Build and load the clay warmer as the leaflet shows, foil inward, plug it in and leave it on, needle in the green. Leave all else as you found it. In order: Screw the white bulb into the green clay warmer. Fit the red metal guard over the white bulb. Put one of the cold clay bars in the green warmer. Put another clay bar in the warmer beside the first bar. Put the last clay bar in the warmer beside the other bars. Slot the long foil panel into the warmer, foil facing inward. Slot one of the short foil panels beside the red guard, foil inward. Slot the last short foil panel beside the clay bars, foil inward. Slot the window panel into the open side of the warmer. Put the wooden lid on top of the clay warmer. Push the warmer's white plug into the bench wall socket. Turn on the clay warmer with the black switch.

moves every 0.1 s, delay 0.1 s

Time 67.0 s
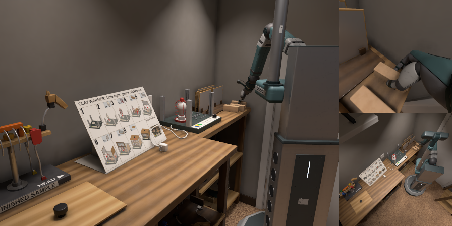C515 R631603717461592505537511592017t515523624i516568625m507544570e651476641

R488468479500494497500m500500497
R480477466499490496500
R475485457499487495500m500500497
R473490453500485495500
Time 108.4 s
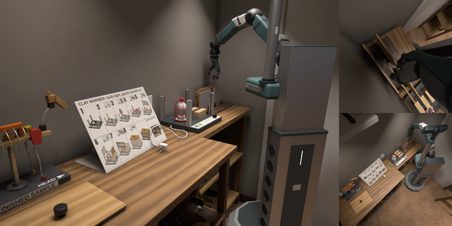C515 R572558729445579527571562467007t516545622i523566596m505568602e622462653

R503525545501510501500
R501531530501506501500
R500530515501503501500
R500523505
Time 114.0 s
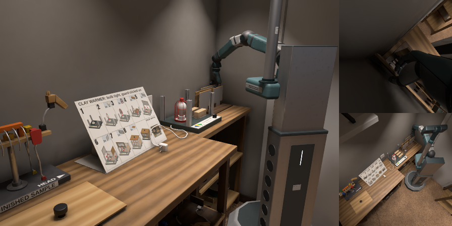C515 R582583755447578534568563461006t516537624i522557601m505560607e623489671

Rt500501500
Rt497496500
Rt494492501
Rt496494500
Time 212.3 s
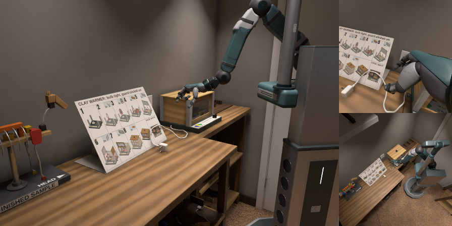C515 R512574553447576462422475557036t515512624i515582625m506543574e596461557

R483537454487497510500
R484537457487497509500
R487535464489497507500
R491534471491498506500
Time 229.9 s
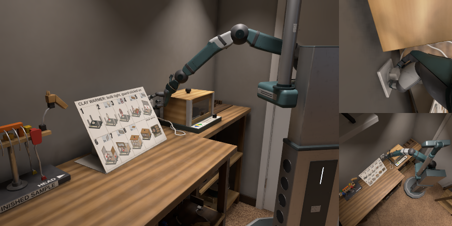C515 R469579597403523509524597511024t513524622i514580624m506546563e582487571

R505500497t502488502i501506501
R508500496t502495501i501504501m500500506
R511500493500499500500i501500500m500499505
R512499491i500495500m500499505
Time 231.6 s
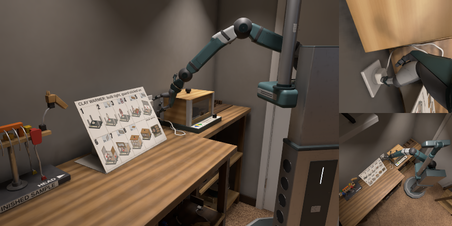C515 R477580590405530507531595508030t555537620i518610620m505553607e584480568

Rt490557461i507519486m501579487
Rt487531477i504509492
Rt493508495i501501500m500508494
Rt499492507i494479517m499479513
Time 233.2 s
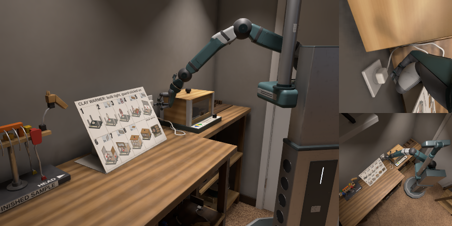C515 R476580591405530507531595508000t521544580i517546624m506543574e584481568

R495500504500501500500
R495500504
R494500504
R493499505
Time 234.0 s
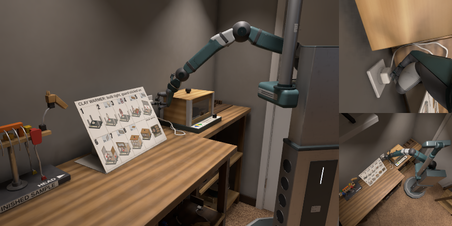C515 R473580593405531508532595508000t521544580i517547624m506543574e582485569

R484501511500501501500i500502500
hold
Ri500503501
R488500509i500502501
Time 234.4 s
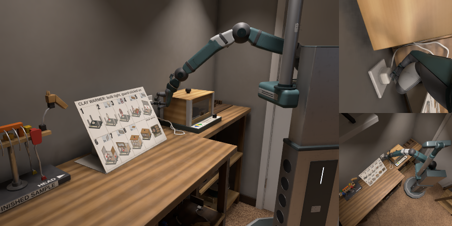C515 R472580593405531509532594508000t521544580i518546624m506543574e582486569

hold
Ri499504501
hold
hold
R495501504i500503501
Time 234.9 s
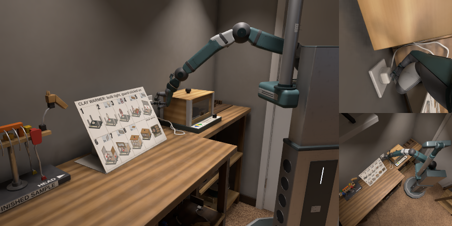C515 R472579593405531509532594508000t521544580i517546624m506543574e582486569

R503501499500499501500
R514500491501497501500i499504501
R526496481503494501500
R532485473510484501500i499502501
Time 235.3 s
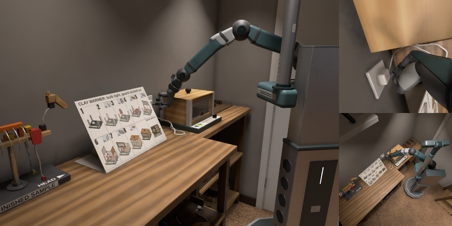C515 R477579590405530506530595511000t521544580i517547624m506543574e585479568

R533477470518474502500
R531472471523469502500i500501500
R532471473525468501500
R535474480526469500500i500499500
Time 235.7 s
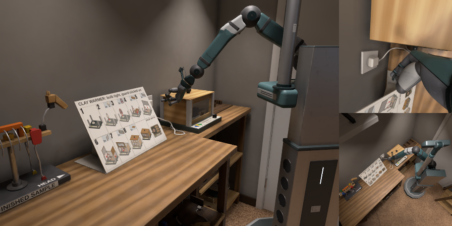C515 R491568577408531475516586549000t521544580i517548624m506543574e595463564

R539479488527470499500i500498500
R545486499528470496500i500499500
R550492506529471493500
R552495511529471491500i500501500
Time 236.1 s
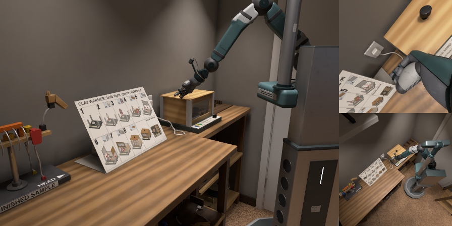C515 R510563574426550455491559580000t521544580i517547624m506543574e607451564

R553497515528471491500
R554501520528472491500
R554504524528472491500
R551508529528474491500i500502501
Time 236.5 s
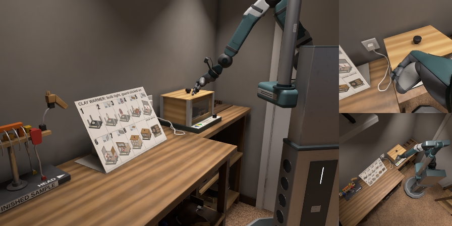C515 R534564582453577457461526588000t521544580i518546624m506543574e619444566

R547512534527476491500
R543517538526480492500
R540519542526482493500
R538521544525484492500
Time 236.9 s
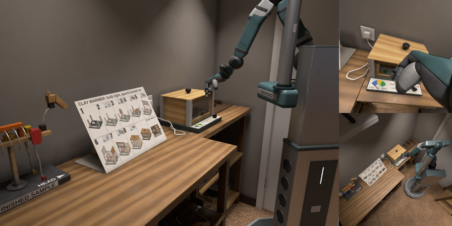C515 R553570598473594479437499578000t521544580i518547624m506543574e623443572

R537522544524486492500
R533524541522489493500
R528525538518492494500
R520527534513497497500
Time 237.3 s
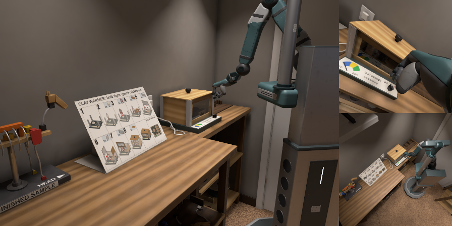C515 R567580616484599505424485563000t521544580i518548624m506543574e619449583

R513527529509501500500
R508527525506504503500
R506525522504505504500
R505520517503504503500
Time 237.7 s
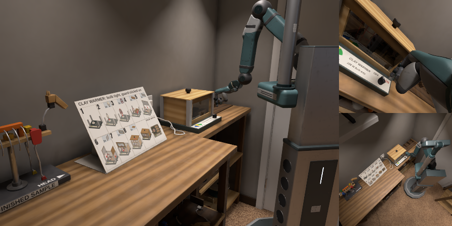C515 R571592626482597515427477564000t521544580i518548625m506543574e613460595

R503513512
R502507506501501501500
hold
hold
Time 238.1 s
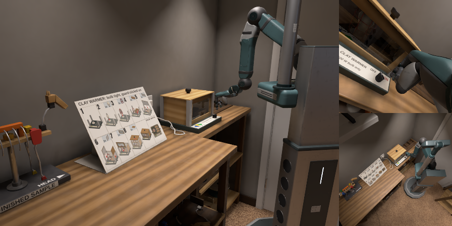C515 R572595630481597518429474566000t521544580i518548625m506543574e611464599

hold
hold
R498505501501500501500
R496511503502500503500
R495516504503500504500
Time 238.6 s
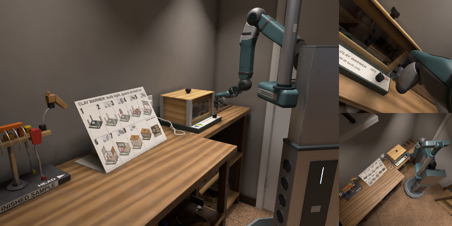C515 R571597630479596519430472565000t521544580i518548625m506543574e609467600

R495518503503500503500
R498517501502500502500
R500513499
R503507497
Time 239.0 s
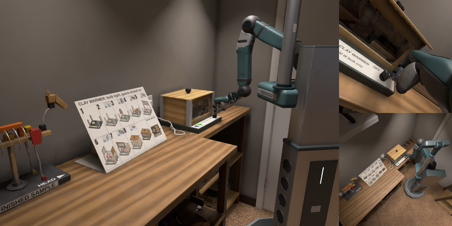C515 R569604631476595522430468564000t521544580i518548625m506543574e605475604

R504503494
R505500493500499500500
R504500492i500499500
R502500491500499500500i500496499
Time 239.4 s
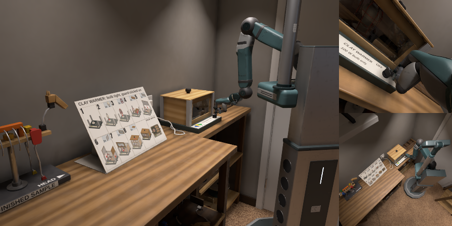C515 R571605629476595522430468564000t521544580i517553626m506543574e604476604

R501500490500498500500i500495499
R499500492i500495498
R498500495
R499500498500499500500
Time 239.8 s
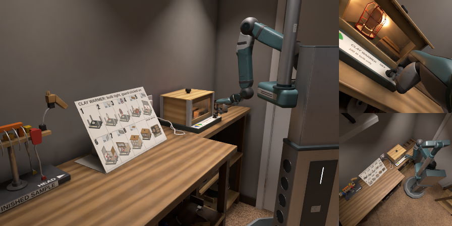C515 R571605626476595521429468563000t521544580i517546624m506543574e603476603

Ri499503501
hold
Ri499504502
hold
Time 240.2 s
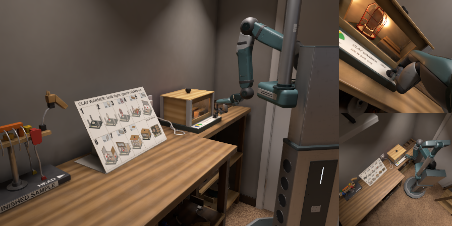C515 R571605626476595521429468562000t521544580i517547624m506543574e603476603

hold
R499494501499500499500i500501500
R499487501498500497500
R500479498497500496500
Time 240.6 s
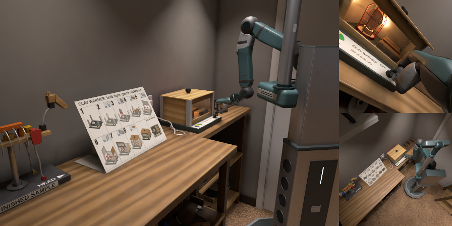C515 R571603626477595520428470562000t521544580i517547624m506543574e605473601

R500474492496499495500
R499471485496497495500
R498470479496495495500
R496469475496495496500
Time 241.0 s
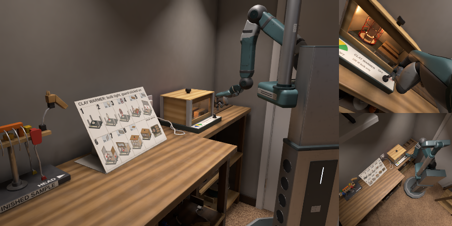C515 R571591620483598514424478561000t521544580i517548624m506543574e612458592

R496469474497494496500
R496470473497493496500
R495472474497494496500
R496477479497495497500
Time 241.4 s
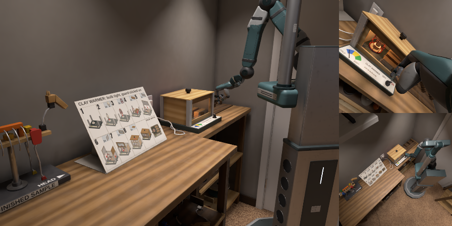C515 R569579609488599508418485555000t521544580i517548624m506543574e621446579

R497485486498497497500
R498493493
hold
R499499499500500500500
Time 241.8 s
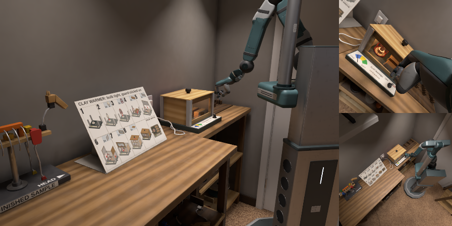C515 R569575605490599506416488552000t521544580i517548624m506543574e625443575

hold
hold
hold
Ri500498500
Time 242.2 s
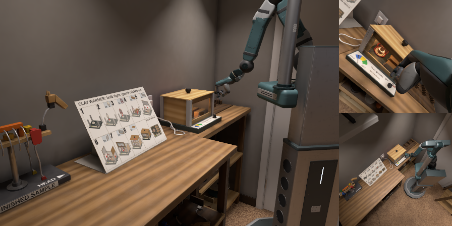C515 R569574605490599506416488552000t521544580i517548624m506543574e625443575

Rt500500508i499506502m500500504
Rt498491529i499526504m499505522
Rt496467543i502541504m498528544
Rt495449534i504548498m498552544
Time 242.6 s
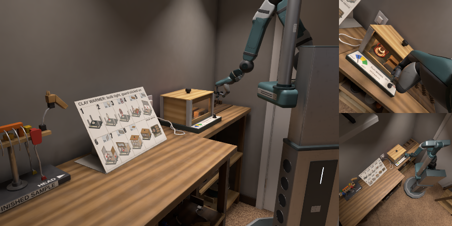C515 R569574605490599506416488552008t519536608i516571629m505548598e625443575

Rt497454515i504535495m499552527
Rt498471501i503519496m500538508
Rt499487498m500519500
Rm500508500
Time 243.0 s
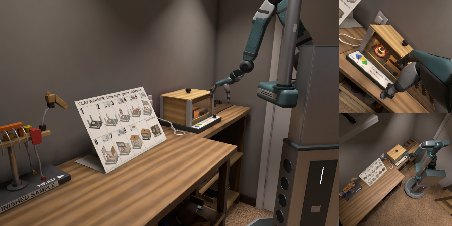C515 R569574605490599506416488552096t515489623i521605625m504603626e625443575

hold
hold
hold
hold
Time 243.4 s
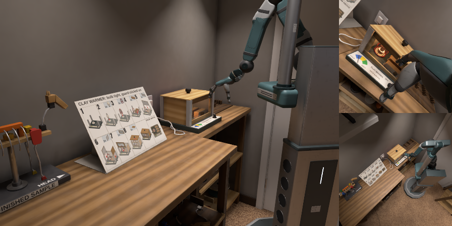C515 R569574605490599506416488552096t515488623i521606624m504606626e625443575

hold
hold
hold
hold
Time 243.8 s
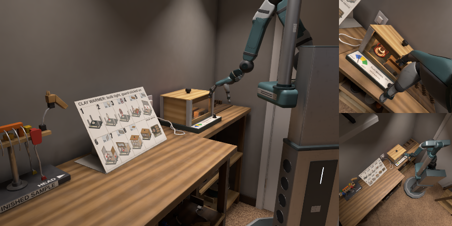C515 R569574605490599506416488552096t515487623i521606624m504606626e625443575

hold
hold
hold
hold
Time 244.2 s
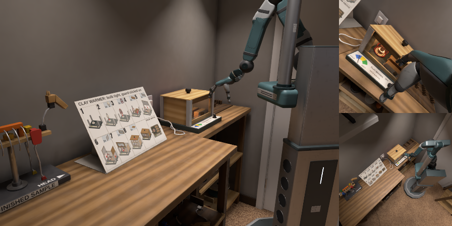C515 R569574605490599506416488552096t515487623i521606624m504606626e625443575

hold
hold
hold
hold
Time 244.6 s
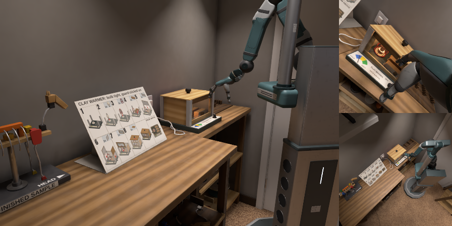C515 R569574605490599506416488552096t515487623i521606624m504606626e625443575

hold
hold
hold
hold
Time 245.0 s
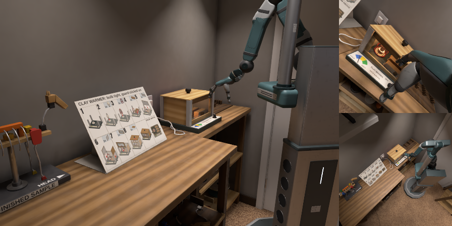C515 R569574605490599506416488552096t515487623i521606624m504606626e625443575

hold
hold
hold
hold
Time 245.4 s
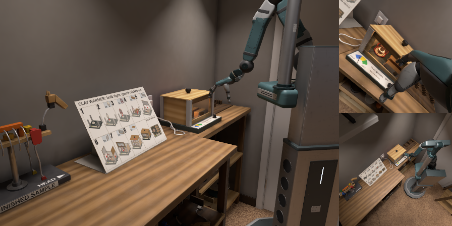C515 R569574605490599506416488552096t515487623i521606624m504606626e625443575

hold
hold
hold
hold
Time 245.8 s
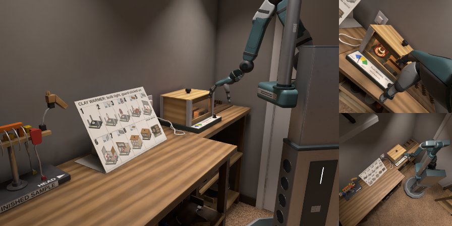C515 R569574605490599506416488552096t515487623i521606624m504606626e625443575

hold
hold
hold
hold
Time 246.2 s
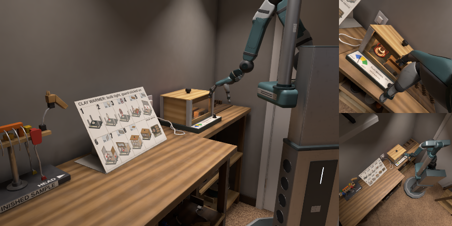C515 R569574605490599506416488552096t515487623i521606624m504606626e625443575

hold
hold
hold
hold
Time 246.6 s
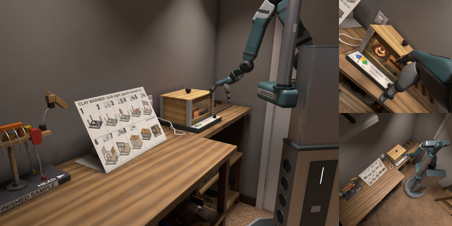C515 R569574605490599506416488552096t515487623i521606624m504606626e625443575

hold
hold
hold
hold
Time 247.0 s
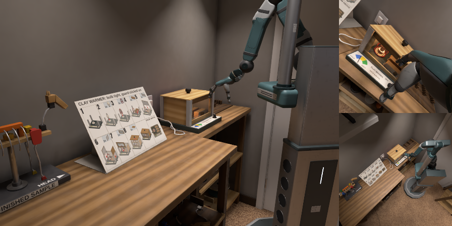C515 R569574605490599506416488552096t515487623i521606624m504606626e625443575

hold
hold
hold
hold
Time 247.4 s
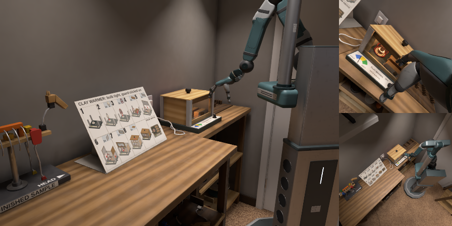C515 R569574605490599506416488552096t515487623i521606624m504606626e625443575

hold
hold
hold
hold
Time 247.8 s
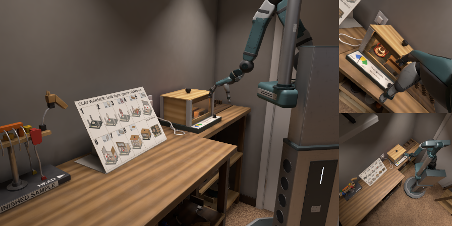C515 R569574605490599506416488552096t515487623i521606624m504606626e625443575

hold
hold
hold
hold
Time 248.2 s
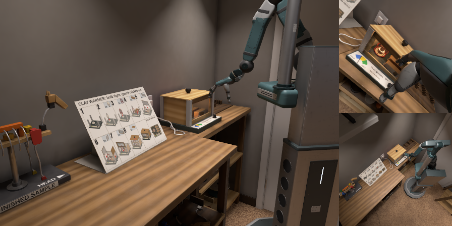C515 R569574605490599506416488552096t515487623i521606624m504606626e625443575

hold
hold
hold
hold
